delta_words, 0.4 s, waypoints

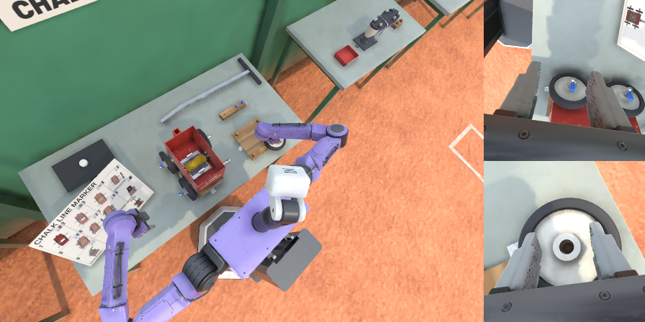R 393 1251 588, 57 79 25, 40 0 -92, 55. L -215 1060 97, 20 97 15, -63 0 78, 52. Base. Camera 1321, 14 93 32, 99 -15 0

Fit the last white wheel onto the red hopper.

R down 13 near 1 tipaway 0 L right 0 B500500500
